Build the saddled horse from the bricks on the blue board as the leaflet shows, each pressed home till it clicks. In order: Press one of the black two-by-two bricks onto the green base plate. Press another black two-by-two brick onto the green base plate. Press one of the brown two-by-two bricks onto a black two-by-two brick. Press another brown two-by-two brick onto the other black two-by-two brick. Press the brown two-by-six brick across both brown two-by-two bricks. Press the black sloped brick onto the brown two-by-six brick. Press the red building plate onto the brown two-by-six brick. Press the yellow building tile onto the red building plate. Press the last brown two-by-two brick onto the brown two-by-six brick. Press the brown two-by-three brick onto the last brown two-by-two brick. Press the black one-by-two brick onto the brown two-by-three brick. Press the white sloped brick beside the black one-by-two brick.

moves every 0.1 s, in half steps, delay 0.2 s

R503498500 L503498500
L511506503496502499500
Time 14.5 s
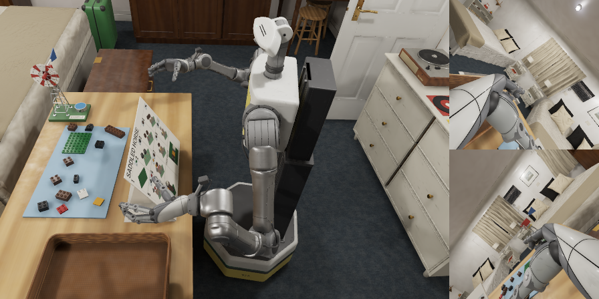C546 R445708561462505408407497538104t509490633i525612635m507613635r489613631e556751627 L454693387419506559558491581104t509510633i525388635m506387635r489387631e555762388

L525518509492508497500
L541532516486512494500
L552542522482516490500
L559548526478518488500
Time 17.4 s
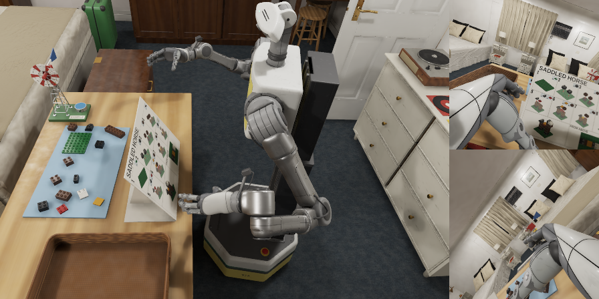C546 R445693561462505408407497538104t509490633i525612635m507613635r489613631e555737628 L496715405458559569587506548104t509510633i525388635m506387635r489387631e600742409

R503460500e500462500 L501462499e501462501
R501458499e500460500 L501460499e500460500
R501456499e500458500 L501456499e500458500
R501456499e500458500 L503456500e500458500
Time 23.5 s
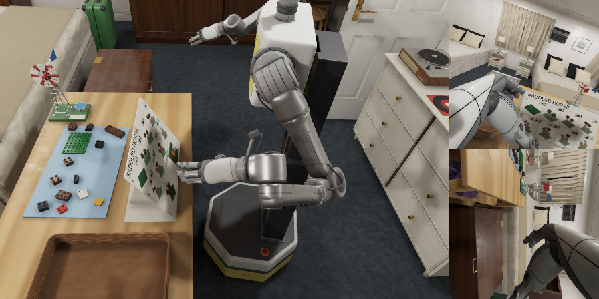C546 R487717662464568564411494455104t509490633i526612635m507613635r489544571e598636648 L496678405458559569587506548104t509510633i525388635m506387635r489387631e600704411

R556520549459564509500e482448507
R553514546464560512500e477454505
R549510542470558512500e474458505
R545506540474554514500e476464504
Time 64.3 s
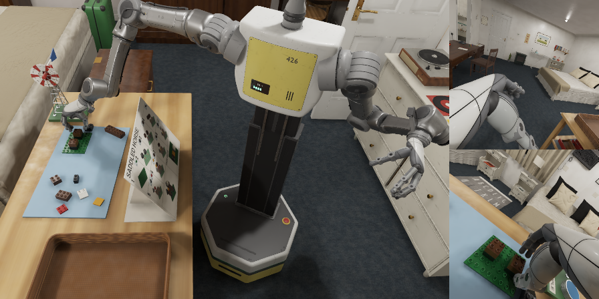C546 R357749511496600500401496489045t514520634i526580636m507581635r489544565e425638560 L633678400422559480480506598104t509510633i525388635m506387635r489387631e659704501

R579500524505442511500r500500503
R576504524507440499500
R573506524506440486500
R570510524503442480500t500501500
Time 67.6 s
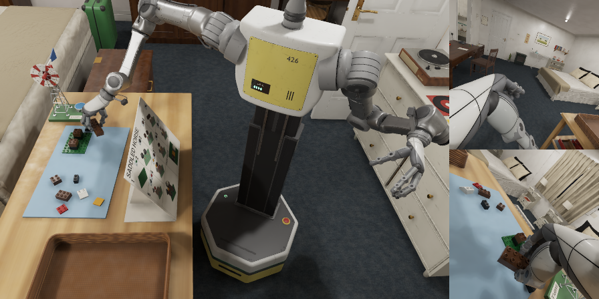C546 R374747512484599499417486447025t515528634i526569636m506570635r489545561e440641578 L633678400422559480480506598104t509510633i525388635m506387635r489387631e659704501

R435484468495550480500t503536486
R438490471497548480500t503536486
R452502477500538486500t503536486
R468512484502526493500t503536486
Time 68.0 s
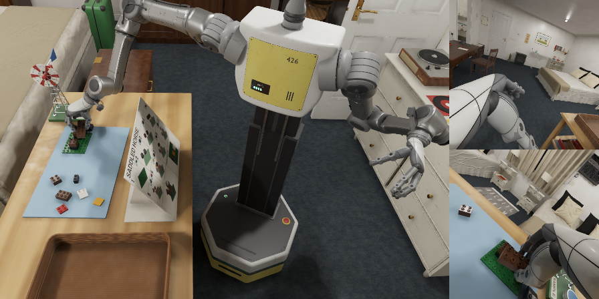C546 R360745506494600498402494482025t515528634i526569636m506570635r489547560e427634562 L633678400422559480480506598104t509510633i525388635m506387635r489387631e660704501

R486510491501514499500t503536486
Rt503536486
R501498499t503536486
Rt503536486
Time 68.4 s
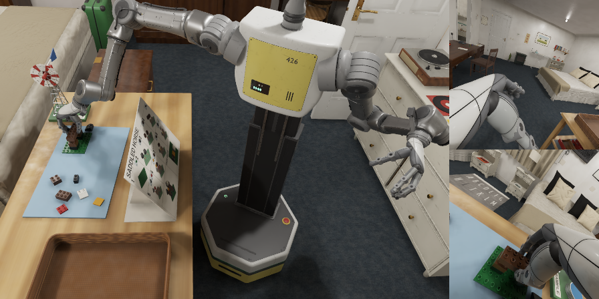C546 R354747503500600499400499499025t515528634i526569636m506570635r489547560e422636554 L633678400422559480480506598104t509510633i525388635m506387635r489387631e660704501

Rt502536486
Rt502536486
R503500500t502536486
R503504500499500501500t502536486
R503508500t502536486
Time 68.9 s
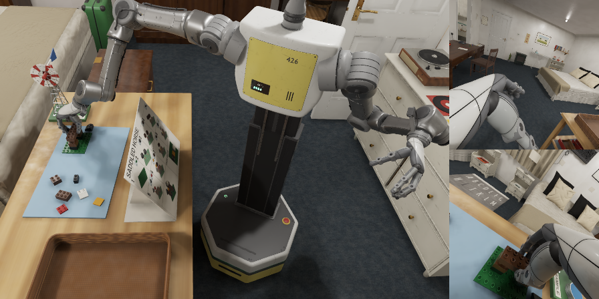C546 R354747503499600499400499499025t515528634i526569636m506570635r489547560e422637554 L633678400422559480480506598104t509510633i525388635m506387635r489387631e660704501

R501508501t502536486
R500506500t502536486
R501504499t502536486
R501506499t502536486
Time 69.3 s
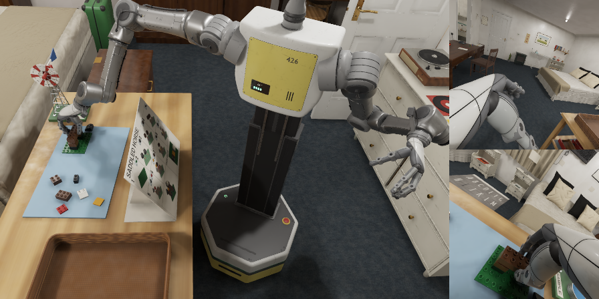C546 R354749503499600499400499499025t515528634i526569636m506570635r489547560e422639554 L633678400422559480480506598104t509510633i525388635m506387635r489387631e660704501

R503508500t502536486
R503514500t502536486
R503520500t502536487
R503524500t501536486
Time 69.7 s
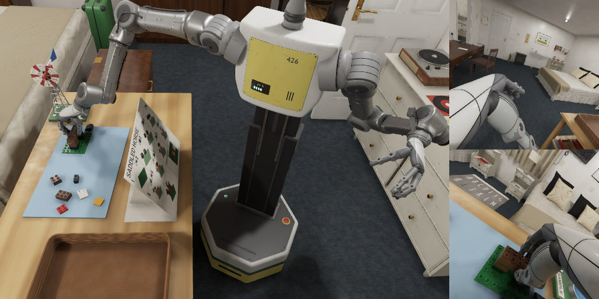C546 R354749503498600499400498499025t515528634i526569636m506570635r489547560e422641554 L634678400422559480480506598104t509510633i525388635m506387635r489387631e660704501

R503526500t501536487m500483493
R503520500t504536486
R503512500t504537486
R503506500t504537486
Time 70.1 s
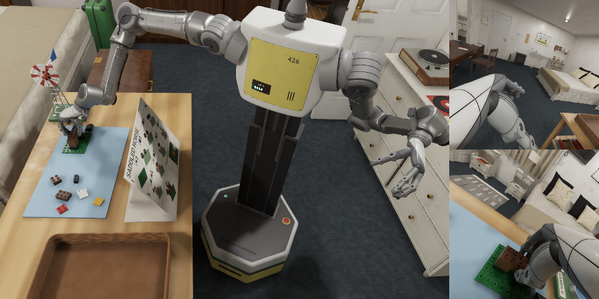C546 R354751503498600499400498499025t515528634i526569636m506570635r489547560e423643554 L634678400422559480480506598104t509510633i525388635m506387635r489387631e659704501

R503506500t504536486
Rt504536486
Rt504537486i497481493
Rt504537486
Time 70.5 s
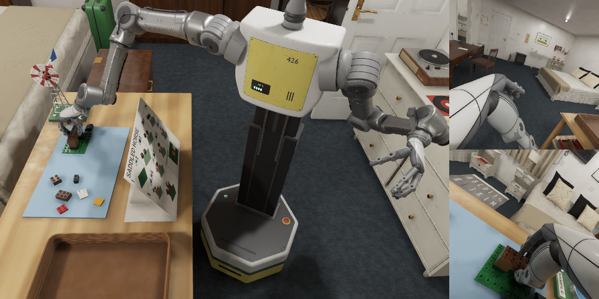C546 R354750503498600499400498499025t515528634i526569636m507570635r489547560e423642555 L634678400422559480480506598104t509510633i525388635m506387635r489387631e660704501

Rt503528491i498485495m499487495
R503504500t501510498i500495499m500495499
Rt500499500i501500500m501500500e499500499
R503502500i500501500m500501500
hold
R503498500t500500499i499501500m500501500
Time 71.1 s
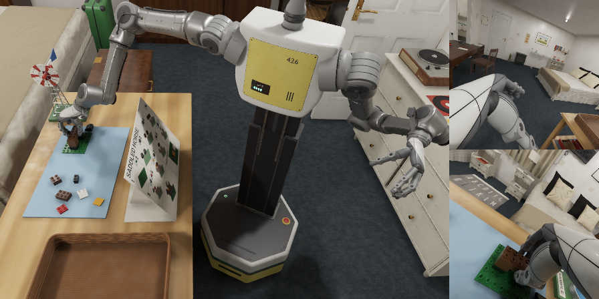C546 R354751503498600499400498499029t515526634i526571636m507571636r489547560e422642554 L634678400422559480480506598104t509510633i525388635m506387635r489387631e660704501

R503492500t500498500i500503500m500502500
R503472500500498503500t499495499i500508499m500507499r500498503
R504452504499492504500t499495500r500497507
R507452516501472507500t500498500m500504500r500497507
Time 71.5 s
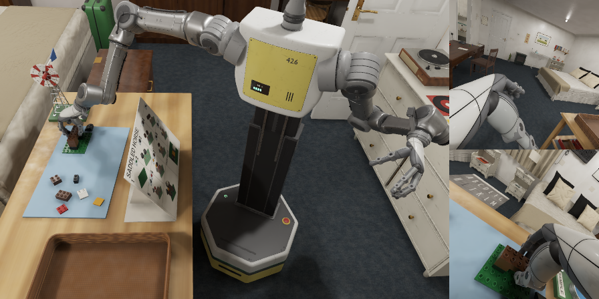C546 R354750503498600499400498499033t514525634i526573636m507573636r489547560e422641554 L633678400422559480480506598104t509510633i525388635m506387635r489387631e660705500

R512466524503454511500i500501500r500499506
R514480528504446513500t500501500r500500504
R514492531505444511500t500501500r500500503
R512498533507444510500
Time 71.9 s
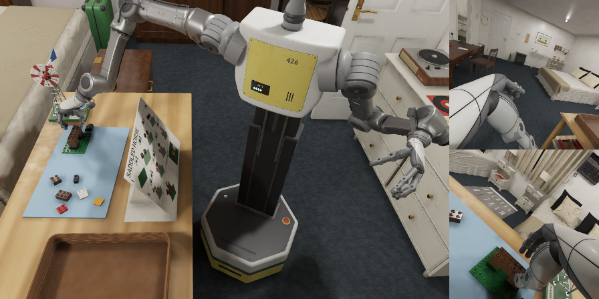C546 R355741506492600499404492474041t514521634i526579635m507579635r489544569e425632559 L634678400422559480480506598104t509510633i525388635m506387635r489387631e660705500

R512500536507444507500
R512500536510444504500
R511502534510444502500
R509506533510444499500
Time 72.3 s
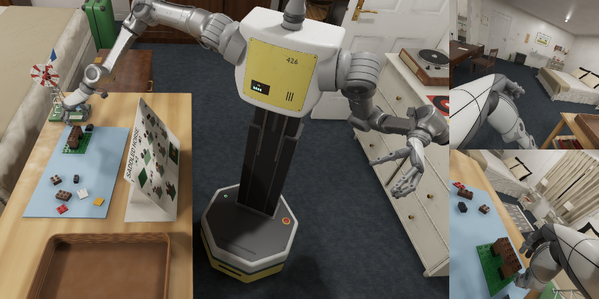C546 R358740514485599500424489436041t514522634i526579635m507579635r489544571e435640572 L633678400422559480480506598104t509510633i525388635m506387635r489387631e660705500

R511510531507444496500
R509512530506444492500
R508516531506446489500e485538470
R505526528506446486500e471544450
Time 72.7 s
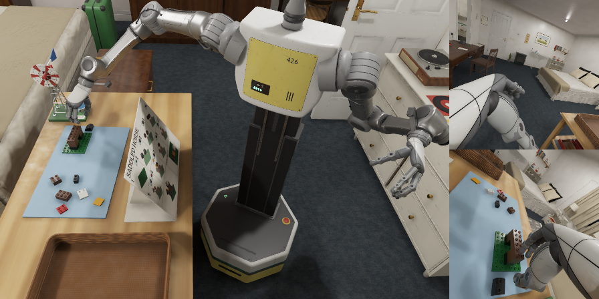C546 R359742520486599501453494412041t514522634i526579635m507579635r489544571e441650577 L634678400422559480480506598104t509510633i525388635m506387635r489387631e660705500

R507540527503450483500
R504546516500468486500
R501546504502486490500
R501530499
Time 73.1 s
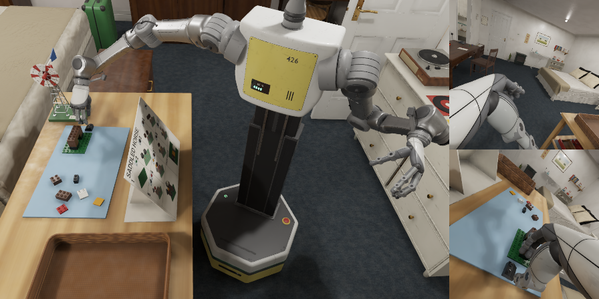C546 R362749527497600499494499400041t514522634i526579635m507579635r489544571e436660567 L633678400422559480480506598104t509510633i525388635m506387635r489387631e659704501

R500508497501498499500m500501500
hold
hold
R499502499
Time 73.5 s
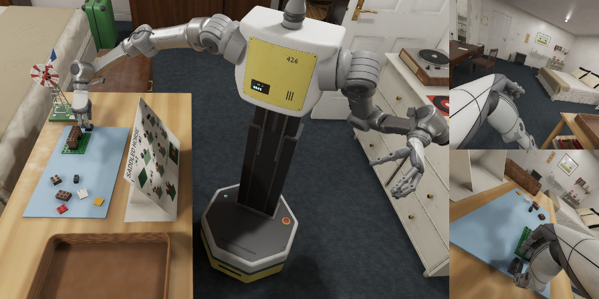C546 R362755528500600500499500400040t514522634i526579635m507578635r489544571e433667559 L634678400422559480480506598104t509510633i525388635m506387635r489387631e659704501

R497506497500502500500
R499518499
R501528499
R501526499
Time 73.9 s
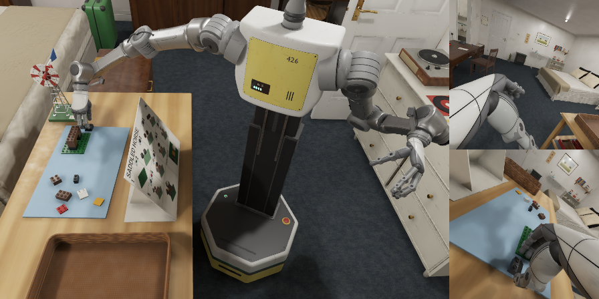C546 R361756527500600500498500400041t514522634i526579635m507579635r489544571e433668558 L634678400422559480480506598104t509510633i525388635m506387635r489387631e659704501

R501518499
R501508499
hold
hold
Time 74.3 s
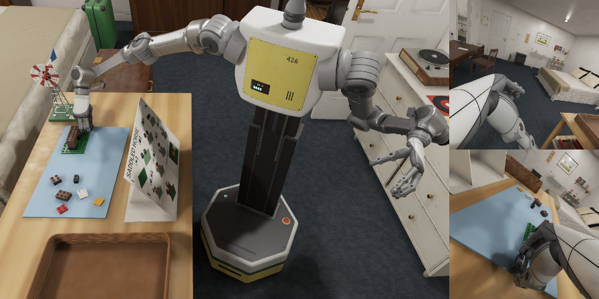C546 R361761527500600499498499400041t514522634i526579635m507579635r489544571e433672554 L633678400422559480480506598104t509510633i525388635m506387635r489387631e659704501

Rt500501500i500499500m500499500
R500500500t501504500i500496500m500495500
hold
Rt501504500i500496500m500495500
Rt501503500i500496500m500495500
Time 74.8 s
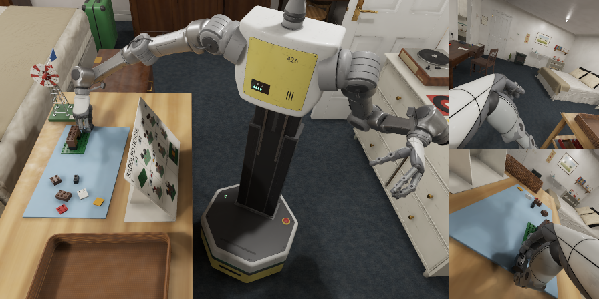C546 R361762527500600500498500400035t514524634i526576635m507576635r489544571e432673553 L634678400422559480480506598104t509510633i525388635m506387635r489387631e659704501

Rt501503500i500496500m500495500
Rt500499500i500496500m499500500
R503494500t500505499i500498500m500497499
R503474500501500501500t502519495i499493498m500491497r500500498
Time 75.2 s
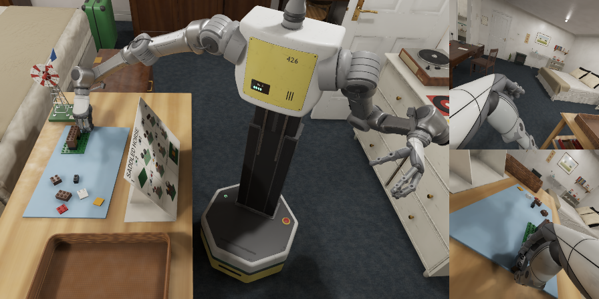C546 R361762527500600500498500400029t515526634i526572635m507572636r489544571e432673553 L633678400422559480480506598104t509510633i525388635m506387635r489387631e659704501

R501448499501502504500t503532490i498487496m500485494r500500497
R501426496500512511500t504534488i498484495m499484493r500500497
R503416492498526516500t503534487i497483494m499482492r500500497
R500428486496542510500t503534487r500500497
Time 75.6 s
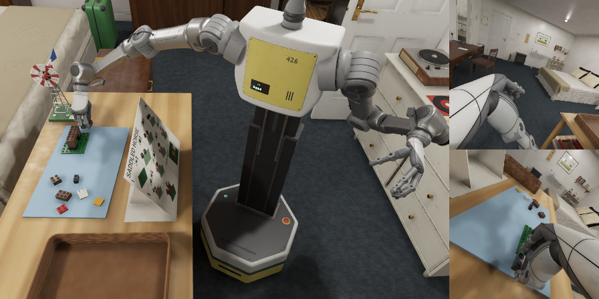C546 R361754527497600501496501400026t515529634i526571635m507571635r489544568e433667559 L633678400422559480480506598104t509510633i525388635m506387635r489387631e659704501

R495450483494552503500t503533487r500500497
R490472481494556500500t503533487r500501497
R490482481494558500500t503533487r500501497
R492488483493558498500t503533487r500501497
